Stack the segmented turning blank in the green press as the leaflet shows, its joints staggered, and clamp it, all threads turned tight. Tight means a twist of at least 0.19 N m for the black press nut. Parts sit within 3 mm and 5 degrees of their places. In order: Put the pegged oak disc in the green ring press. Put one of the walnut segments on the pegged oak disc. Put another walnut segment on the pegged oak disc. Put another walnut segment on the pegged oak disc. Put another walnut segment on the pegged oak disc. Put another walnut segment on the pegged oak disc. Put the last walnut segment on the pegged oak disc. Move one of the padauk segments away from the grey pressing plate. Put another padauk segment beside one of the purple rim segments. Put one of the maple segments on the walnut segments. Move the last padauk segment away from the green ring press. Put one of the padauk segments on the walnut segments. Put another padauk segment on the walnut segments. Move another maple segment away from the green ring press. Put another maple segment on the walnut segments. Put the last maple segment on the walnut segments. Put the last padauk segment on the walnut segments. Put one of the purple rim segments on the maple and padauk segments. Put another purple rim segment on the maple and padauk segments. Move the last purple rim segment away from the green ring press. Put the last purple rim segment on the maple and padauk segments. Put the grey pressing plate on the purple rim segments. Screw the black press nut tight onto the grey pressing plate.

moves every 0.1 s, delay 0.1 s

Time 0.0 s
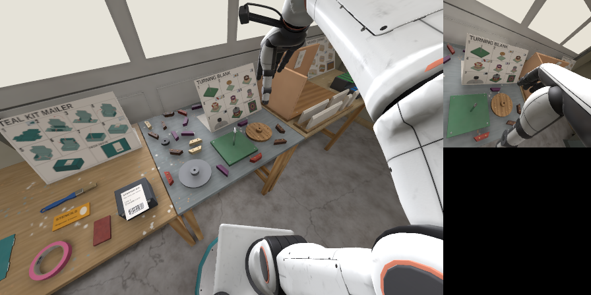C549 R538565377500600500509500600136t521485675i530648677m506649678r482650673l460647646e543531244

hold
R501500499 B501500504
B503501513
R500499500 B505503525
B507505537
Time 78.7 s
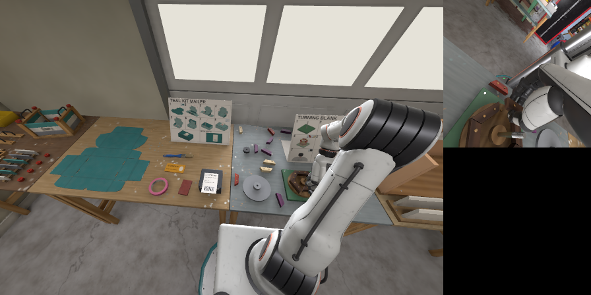C549 R615676333490599504491503400017t522547676i534585678m509586678r486560580l469560572e572546298

R501508500500501498500
R502516500501502497500
R501517500
R500512500
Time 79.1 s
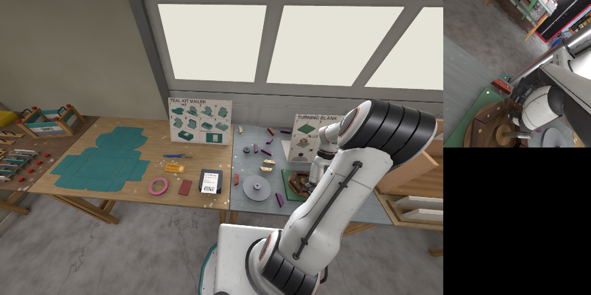C549 R616681334493600505490504401017t522547676i534585678m509586678r486560580l469560572e573548300

R500507501
R500504501
R500504500
R500504499
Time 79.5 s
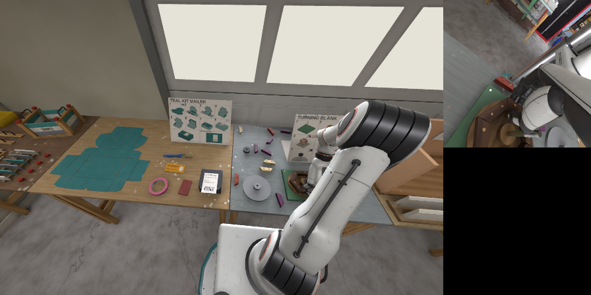C549 R616684334493600505490504401017t522547676i534585678m509586678r486560580l469560572e574549301

R499505499
R499506499
R500505499
hold
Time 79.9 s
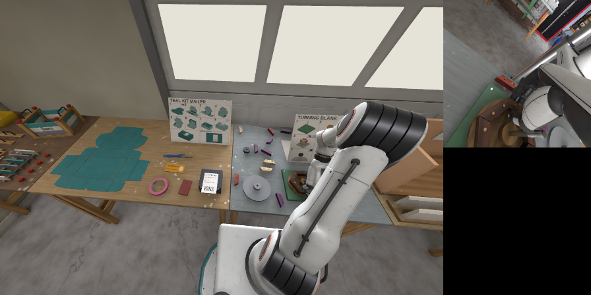C549 R616686334493600505490504401017t521547676i534585678m509586677r486560580l469560572e575550302

hold
Rt501509497i499494498m500495498r500501499
R500500500t500503499i500498499m500498499r500501500
R500499499t500499500i500501500m500501500r500499500
Rt500499500i500502500m500502500r500499500
R500497498t500499500i500502500m500502500
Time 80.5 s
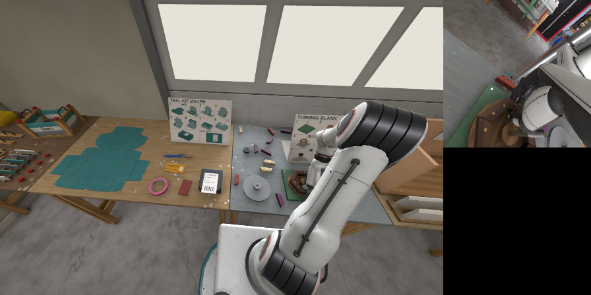C549 R616686334493600505490504401020t521545676i534586678m509587678r486560580l469560572e575550302

R499494498t500498500i500503500m500502500
R499490498t500495500i500506500m500505500r500500502l500499502
R499485498i500506500m500505500r500499502l500500504
R500474498r500498508l500498505
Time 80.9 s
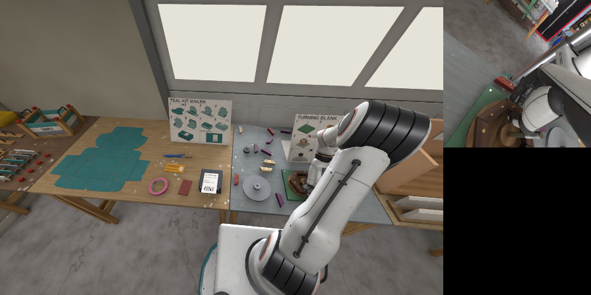C549 R616683334493600505490504401028t521541676i534591678m509591677r486560581l469559574e573548300

R499465499r500498506l501497508
R498461500500499500500
R494462501500498500500r500500503l501498504
R483474503500492500500l501500502
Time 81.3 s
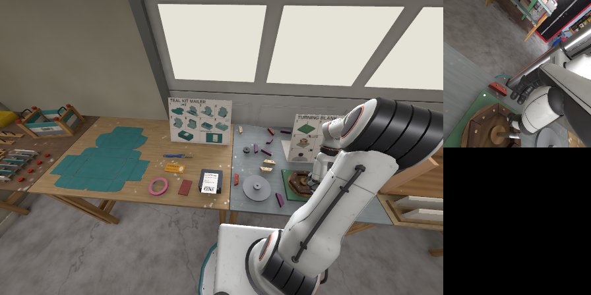C549 R615668334493600506491505401032t521539676i534594678m509593678r486557588l469556582e568542293

R473486506500487499500r500500503l501500502
R478494505500490499500r499500503
Rr499500503
Rr500500503
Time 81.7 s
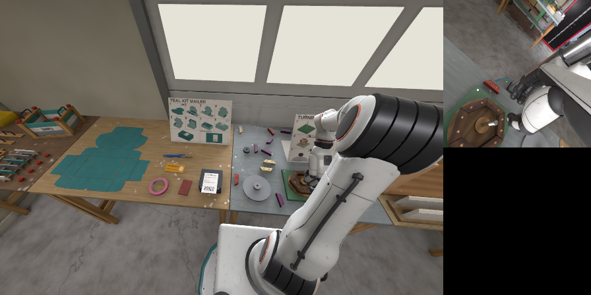C549 R608662336494600505504505400032t521539676i534594678m509593678r486557592l470556584e562539290

hold
Rr500500501
Rt500494502i499508502m500496497
Rt500478504i496523504m498478480
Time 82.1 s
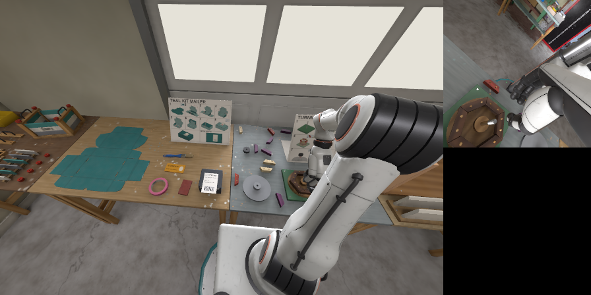C549 R608663336493600505504505400033t521539676i534594678m509593677r486557594l470556584e562539290

Rt501465503i494541502m499468453
Rt501456497i490541497m501477440
Rt500467495i492528494m502492459
Rt500482496i494512496m501499483
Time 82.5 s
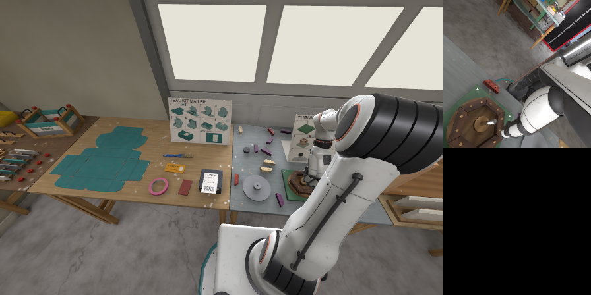C549 R608663336493600505504505400084t521495678i525641679m508560618r486557594l470556584e562539290

Ri498505498m500501493
Rm500502495
R498499499500499500500t500502501i500498501
R490501501501495500500t500508502i500492502
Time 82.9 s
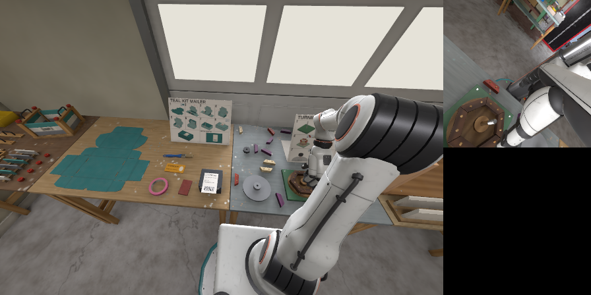C549 R607663336493600505504505400099t521485675i522648676m509562606r486557594l470556584e562539290

R481503504501491500500t500512501i500489501
R475505505501489499500t500513501i500490500
R473505506501487499500i500493499
R471505506501486500500t500503498i500491499
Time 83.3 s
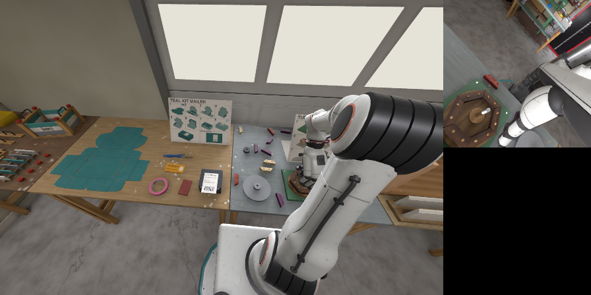C549 R599665338493600505518506402077t521500679i522634678m509562606r486557594l470556584e557538289

R470505506501485500500t500503498i500488500
R469506507502485500500t500509499i500488500
R468506507502485500500t500512500i500487500
R468506506502485501500t500512500i500488500
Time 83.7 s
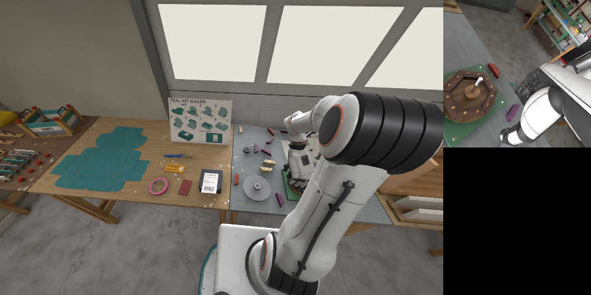C549 R586667341493600505540508409062t522507676i522619678m509562606r486557594l470556584e550536287

R468506507502484501500t500512500i500488500
R469506507502484501500t500511500i500488500
R468506507501484501500t500510500i500488500
R462507509502482501500t500510500i500489500
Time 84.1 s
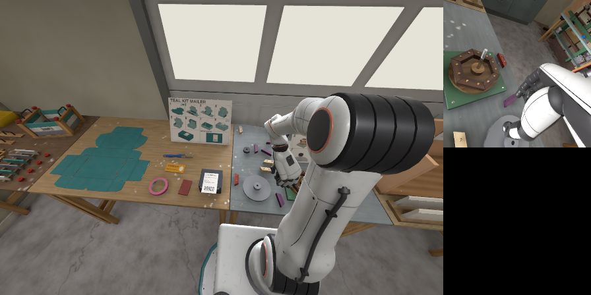C549 R572670344492599505560509421039t521522677i522603678m509562606r486557594l470556584e545535286

R456509510502479501500t500510500i500495500
R454510510502477501500t500511500i499496500
R452510511502476502500t500499500i499498500
R452509511502476503500t500502499i500493499m500500498r500500499l500500499
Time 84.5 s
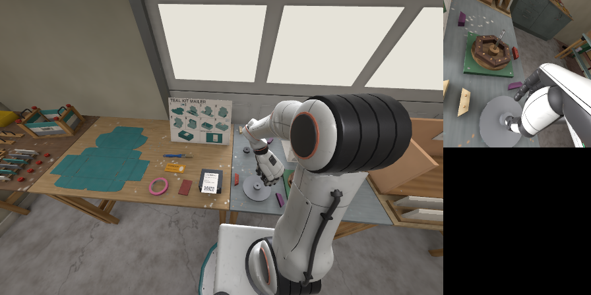C549 R552675349490599504583511445023t522534677i522595678m509562606r486557594l470556584e538536286

R454509511502477503500t500502500i500499500m500500499r499500500l500500501
R455510511503477503500t500505500r500500501
R455512511503478503500t500504500m500500501r500500501
R465512509502483502500t500501500i500498500l501500500
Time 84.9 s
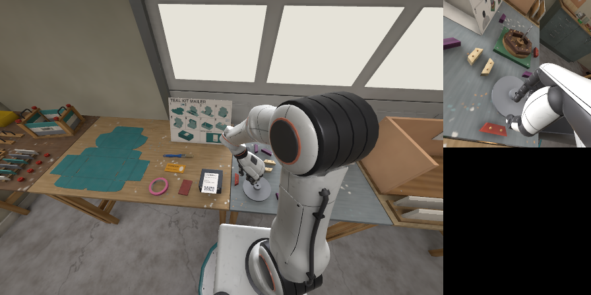C549 R532679354487599503596514477020t522536676i522593678m509562605r486557594l469556585e531537287

R478511506501489502500t500506499i501493498m500500498r500500497l501500497
R490506503501494502500t499500500i500499499m499500500r500500499l500500499
Rt499501500i499503500m500500501
Rr500500501l500500501
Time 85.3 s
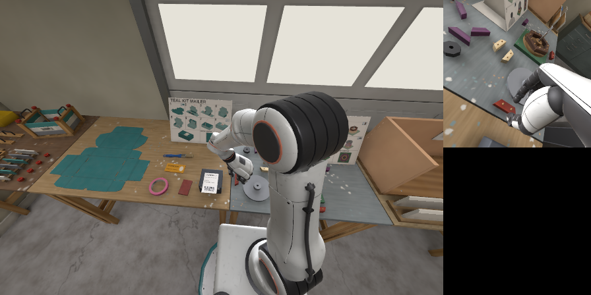C549 R523683356485599501599515492015t521539676i522590677m509562604r486557593l470556584e528538289

R502499500500500501500
hold
hold
hold
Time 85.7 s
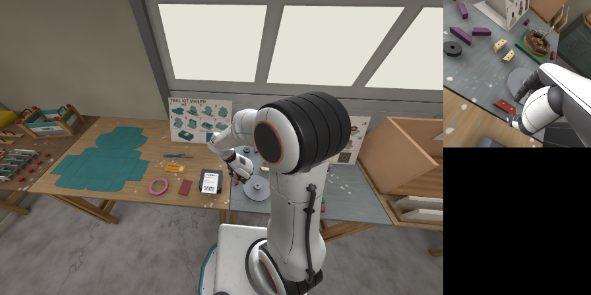C549 R523683356484599501598516492017t521539676i521593678m509562606r486557593l469556584e528538289

hold
hold
R502499499
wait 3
R502510502
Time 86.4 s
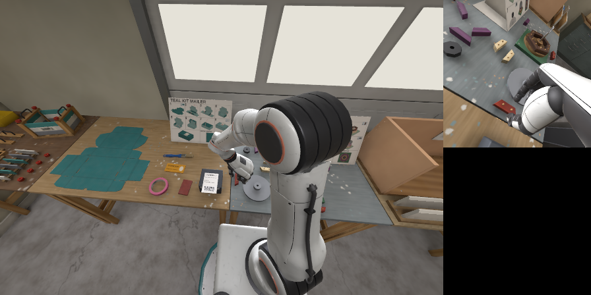C549 R523683356484599501598516492017t521539676i521593678m509562606r486557593l469556584e529538289

R503520505500501500500
R502523504
R501519501
R501514499
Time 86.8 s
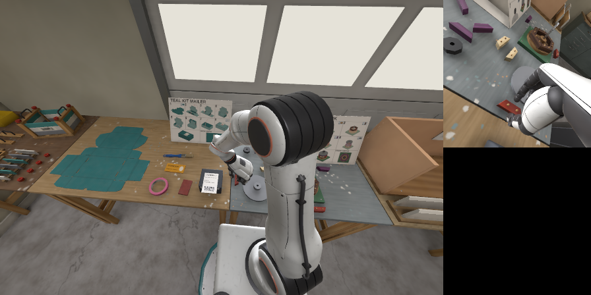C549 R524691358484599501598516491017t521539676i521593678m509562606r486557593l469556584e526542296

R501509499
R501504499
Ri500501501m499500500
R500502499i500502501
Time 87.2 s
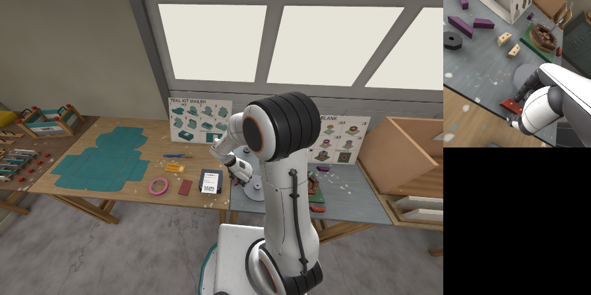C549 R524694358485599502598515491016t521539676i522592677m509562606r486557593l469556584e525543298

hold
Rt500502501i500500501
Rt500508500i501494500m499500500
Rt501501500i501500500
R500502500t501506498i502493498m499500498r500500499l501500499
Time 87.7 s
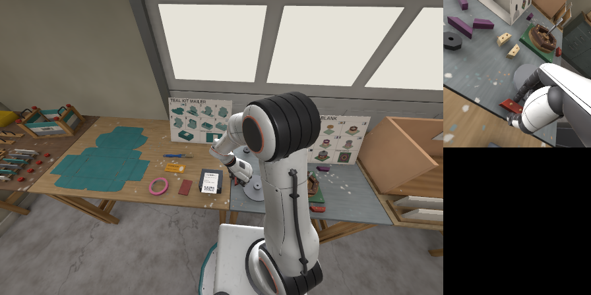C549 R524694358485599502598515491010t521544677i522589678m508562605r486557593l469556584e525543298

Rt501510497i502489497m500500495r500500496l501501496
Rt501514496i502486496r500500496
R501498500m500500495r500500496l501501496
R504488506500503500500t501512497i501489497m500500496r500500496l501501497
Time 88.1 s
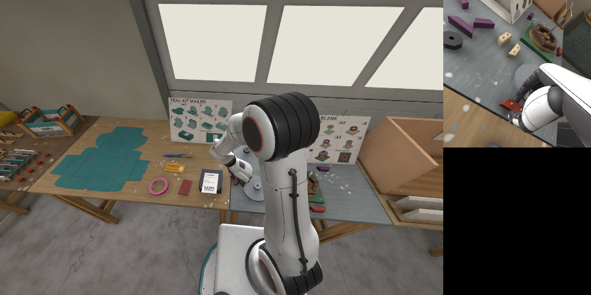C549 R524694358485599502598516491006t522546675i524585677m508562601r486557590l470557581e525543298

R509478514500508499500m500500496r500501496l501501497
R517478528499515498500m501500496r500501496l500501497
R524483540499521497500m501500496r500501496l500501497
R528491547498524497500i500488496m501500496r500501496l500501497
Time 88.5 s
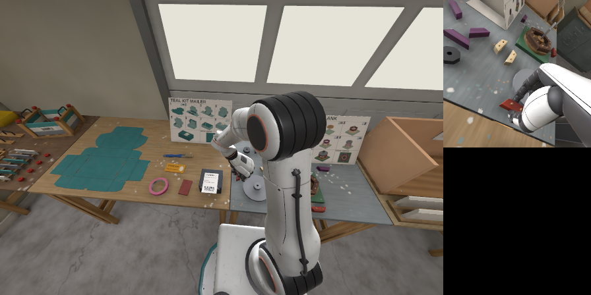C549 R529687367487599503596513475005t521547675i524585677m509562595r486558585l470558576e528545303

R527496545498523497500m500500496r499501497l500501497
R523502537499519497500
R516505525500513498500m500501497r499502498
R508504512501507499500
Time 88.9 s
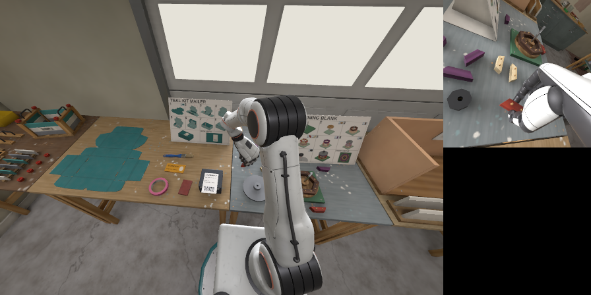C549 R540686384492600503584508446005t521547675i522585677m509562591r486558581l469559573e531556317

R503500503501502499500
hold
hold
R501508499503500500500
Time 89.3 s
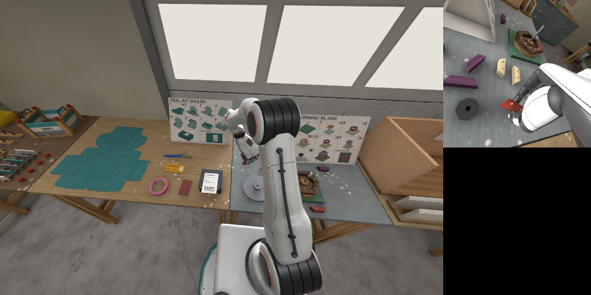C549 R541687386494600504582508443006t521547675i522585677m509563589r485560580l469559573e531557318

R501517498505500501500
R501518497504500501500
R501511499502500500500
R501507499
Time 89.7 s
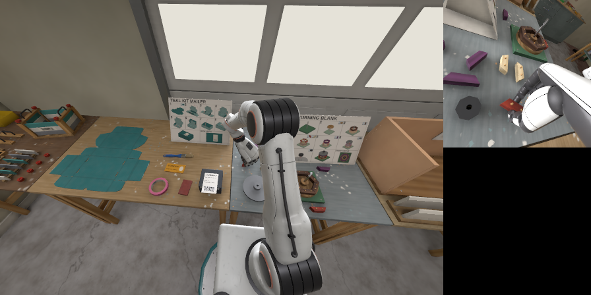C549 R541693386493599509582511444006t521547675i522585677m509563589r485560580l469559573e531558319

R500504499
R500502499
hold
hold
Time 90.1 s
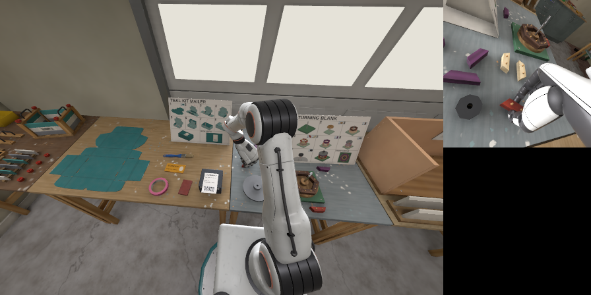C549 R541695386493599509582511444007t521546675i522586677m509564589r486560580l469559573e530558319

R501500499t501508498i502491497m500501500r500501499
R501499499t500503499i500497499m500501500
R501498499t500499500i500501500m500499500r500499500
R501496499t500499500m500499500r500499500
R500491499t500498500i500502500
R502487500t500498500
R508484510499496500500t500496500i499504500
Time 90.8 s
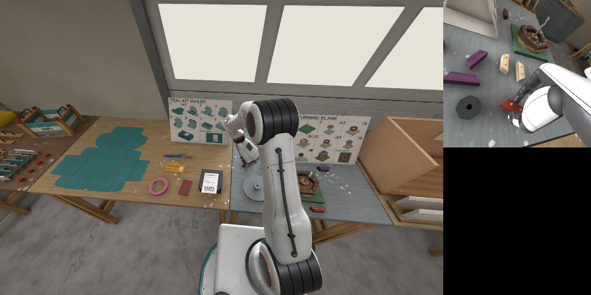C549 R541692387493599509582511444010t521544676i522588677m509563589r486559580l469559573e531557318

R516484521499492499500t500496500i499505500m500498504r500499502l500499502
R524487531499487498500t501496501i500505501m500499510r500498509l500499505
R530491538498485497500i500503501l500498505
R532494541498484497500t501498501m500500505r500499505l502496505
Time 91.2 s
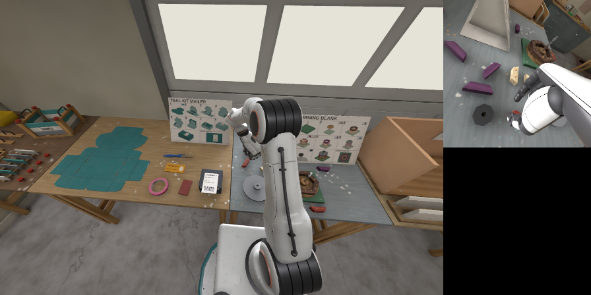C549 R551686399494600505591507459017t521539676i522594678m509562598r486557588l469558577e534560321

R531496540500484497500t500499500i499501500m499500503r500500503l501497505
R532496541501484496500m499500503r500500503l501499506
R530496539500485496500m500500503r500500503
R518497523501490498500m500500503r500500503
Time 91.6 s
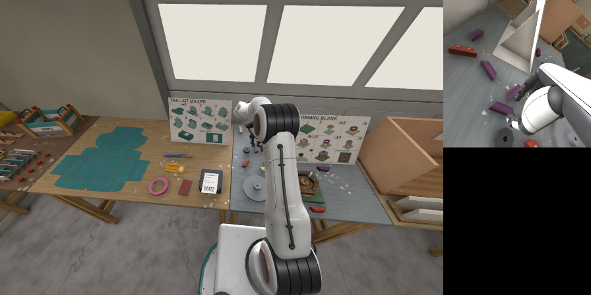C549 R564685417497600501598503481019t521538676i521596678m509561601r486557592l470555584e538567328

R506498507502496499500i500499500m500500503
Rm500501503
R500499499
Rm500501502
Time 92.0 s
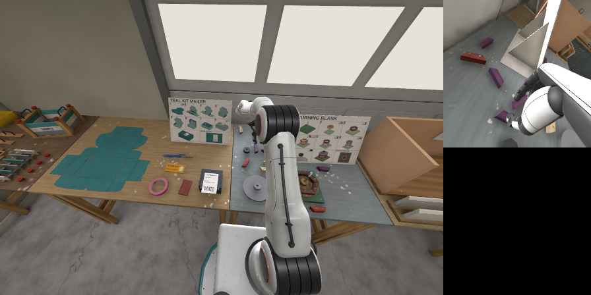C549 R565684419498600502599502484019t521538676i521596678m509562604r486557593l470555585e539567328

Rt500494501i500508501m499500506
Rt499478503i500523503m498505529
Rt500461502i508538502m497534559
Rt500458498i510537498m498568562
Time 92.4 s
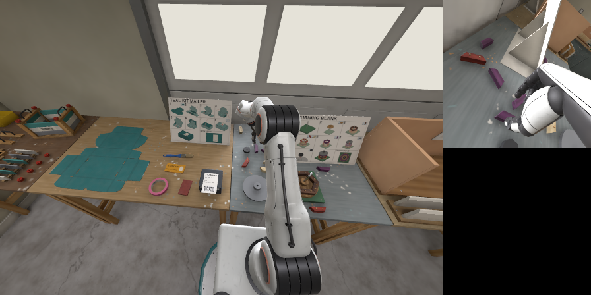C549 R565685419498600502599502484059t521515680i524622682m507569642r486557593l470555585e539567328

Rt501471496i508524496m501577536
Rt500485497i505514497m503550510
Rt500494498m503522499
Rm501507499
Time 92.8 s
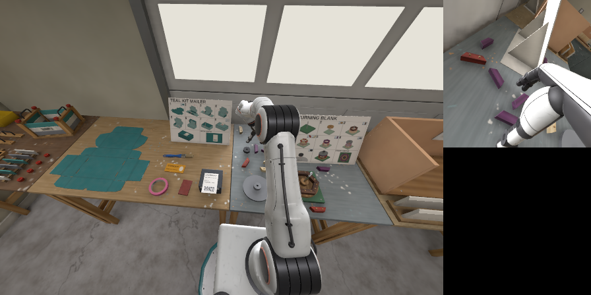C549 R565685419498600502599502484136t521484675i533649677m509647678r486557593l470555585e539567328

R501499500t500505501i501495501m500497500
R505499506500498499500t500511502i500490501m500489501
R510498512500495499500t500514501i500489500m500487500
R512498515500494499500m500488500
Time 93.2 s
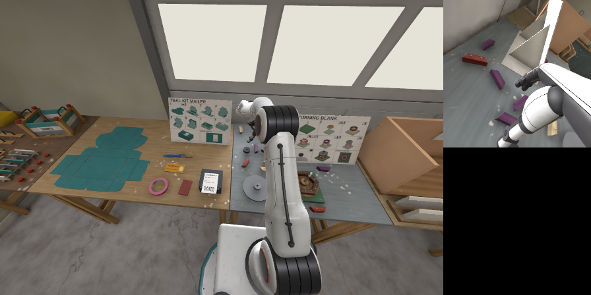C549 R567684422499600502599501488122t521494676i533636679m509638678r486557593l470555585e539569329

R513497515500494499500t500506500i500492499m500488500
R514498517500493499500i500489500m500488500
R516497520500492498500t500502498i500488500m500488500
R516497521500491498500t500508500i500488500m500488500
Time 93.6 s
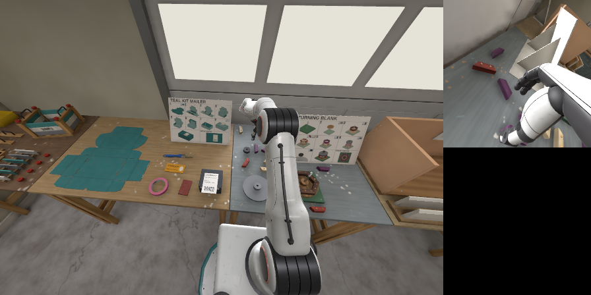C549 R573684430501600501600499498100t521501676i533624678m509622678r486557593l470555585e541573332

R517497523501491498500t500512500i500489500m500488500
R524496530501488497500t500512500i500488500m500488500
R530496538501484497500t500511500i500488500m500488500
R533497543501483497500t500511500i500488500m500488500
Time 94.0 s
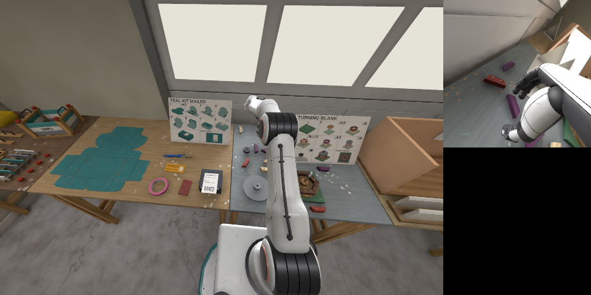C549 R583683443504600500598496517070t521516677i533608678m509606678r486557593l470555585e546580336

R532498542502483497500t500511500i500488500m500488500
R526501534502486497500t500511500i500489500m500495500
R519503524503490497500t500511500i500494500m500496500
R510503512503495498500t500511500i500497500
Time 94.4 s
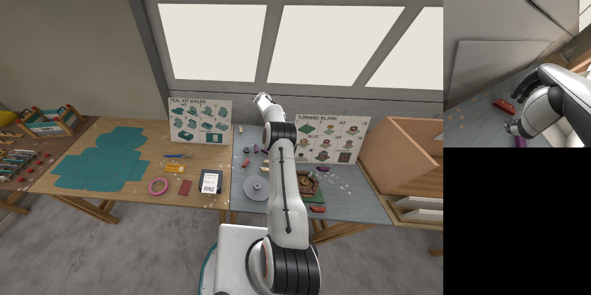C550 R595684458508600501593492537044t521530677i533594678m509596678r486557593l470555585e551593340

Rt500500499i500498500
Rt500504499i500496499m500496499r500500499l500500498
Rt500504500i501500500m500499500r500500501l501500500
Rt500503501i500501500r500500501l500500501
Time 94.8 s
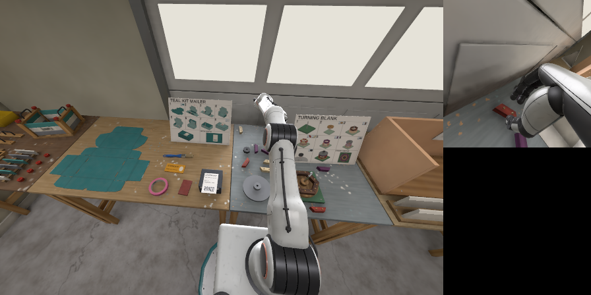C550 R595684459508600503592491538034t522536676i534592678m509592678r486557593l470555584e552593340

Rt500503500l500500501
R499498500t500503499i500499499m500499499r500500499l500500499
Rt500502500i500501500m500501500r500500499l501500500
R499499499m500501500r499500500
Rr500500501
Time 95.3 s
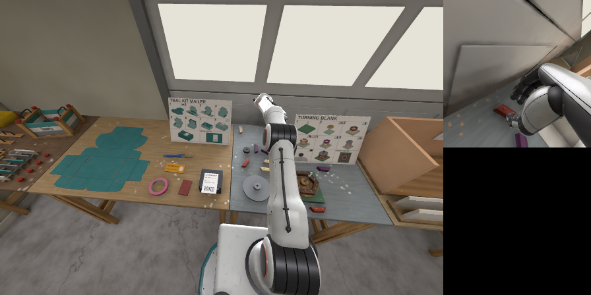C550 R595684459508600503592491538032t522539676i534593678m509593678r486557593l470555585e551593340

hold
hold
R501509498
R502520498500499501500
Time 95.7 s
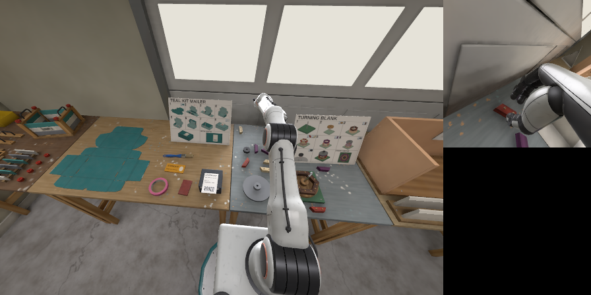C549 R595685459508600503592491538033t522539677i533594678m509594678r486557594l470555585e551594340

R502524498
R501519498
R500513499
R500510498
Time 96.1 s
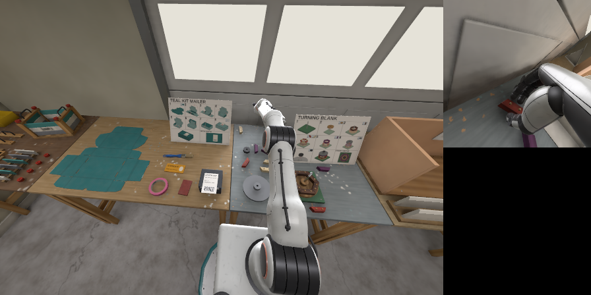C550 R595694459507600503592492539033t522539677i533594678m509594678r486557594l470555585e552598341

R500504499
hold
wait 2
R501500498
hold
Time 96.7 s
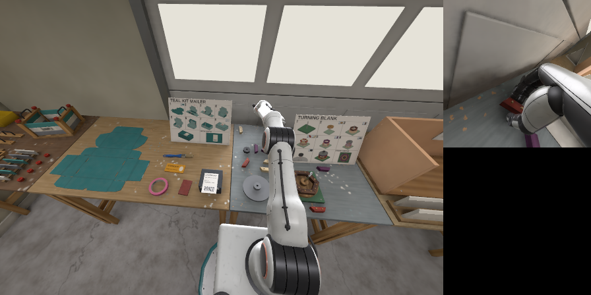C549 R595695459507600503592492539033t522539676i533594678m509594678r486557594l470555585e552598342

hold
R500500499
hold
Rt500502500i500498500m500498500
R500499499t500508500i500492500m500492500
Rt500501500i500499500m500499500
Rt500506499i500498499m500498499r500500498l500501498
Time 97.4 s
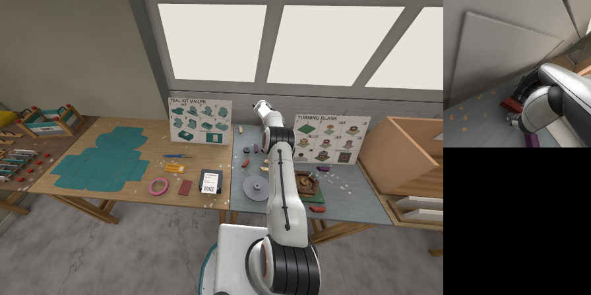C550 R595695459507600503592492539024t522544677i534589678m509589678r486557594l470555585e552599342

Rt501511497i499495498m500495498r500500496l500500496
Rt501516496i499492498m500492498r500500496l501500496
Rt501512497r500500496l501501496
Rr500500496l501501496
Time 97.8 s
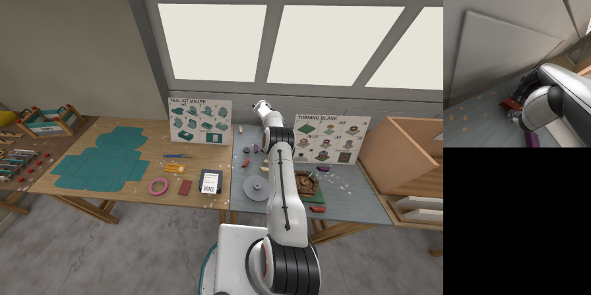C550 R595695459507600503592492539017t522548675i533587677m509587677r486557590l470556581e552598341

R500496498r500500496
R494485494500497501500i499494499m499494498r500501496l500501497
R487473489499494502500r500501496l500501497
R476468480498489504500
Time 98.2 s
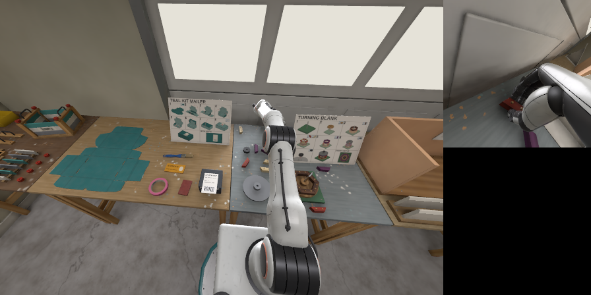C550 R593691457506600503591493541017t522548676i533587678m509587677r486557585l470557576e551590339

R467472472496485506500t501512497i500493498r499501497l500501497
R463476466495482507500
R465480463495481507500i499494498r499502498l500501498
R476483457494479507500
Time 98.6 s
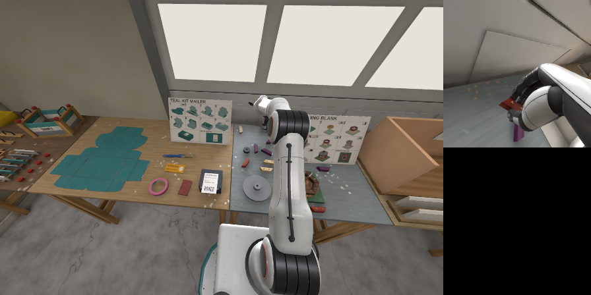C549 R579680445499600499579502561017t522548676i534587678m508587677r486558581l469558573e549566327

R487485451493477507500
R500487447493477507500r500502499l500501499
R509490448494478506500
R515492450495480504500
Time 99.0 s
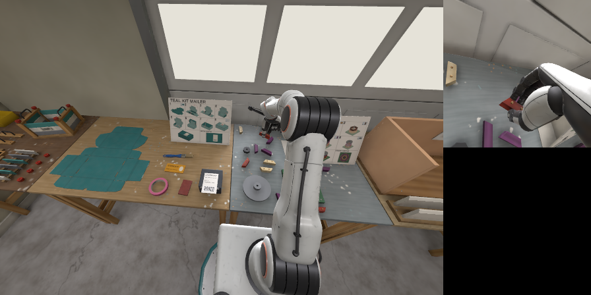C549 R574674424493599489554513583017t522548676i533587677m508587677r486560580l469560572e552550311

R518493451495481503500
R518494453496482503500
R517495456497483502500
R517495458498483502500
